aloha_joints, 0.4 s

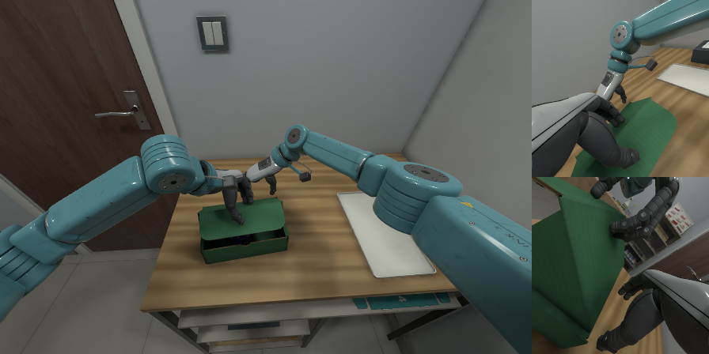R joints 85 6 -84 39 116 -61 -77, 610 6 82, 10 9 -99, -9 99 8, 78, tips 15 0 125, 21 93 125, 4 93 125. L joints 66 31 -57 117 52 -84 66, 473 36 171, -18 -31 -93, -97 23 12, 53, tips 15 -12 124, 21 -79 125, 4 -81 126. Torso joints 269. Base. Head -2 42. Camera 167 -3 550, 74 -3 -67, -4 -100 0
[1.157, 0.536, -0.992, 2.047, 0.905, -1.462, 1.145, 0.55, 0.015, -0.012, 0.124, 0.021, -0.079, 0.125, 0.004, -0.081, 0.126, 1.476, 0.098, -1.459, 0.678, 2.022, -1.060, -1.344, 0.81, 0.015, 0.000, 0.125, 0.021, 0.093, 0.125, 0.004, 0.093, 0.125, 0.269, 0.000, 0.000, 0.000, -0.039, 0.737]

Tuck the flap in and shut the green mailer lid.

[1.156, 0.537, -0.992, 2.047, 0.905, -1.461, 1.145, 0.54, 0.015, -0.013, 0.124, 0.021, -0.079, 0.125, 0.004, -0.081, 0.126, 1.473, 0.069, -1.464, 0.676, 2.002, -1.045, -1.317, 0.81, 0.015, 0.000, 0.125, 0.022, 0.093, 0.125, 0.004, 0.093, 0.125, 0.268, 0.000, 0.000, 0.000, -0.040, 0.737]
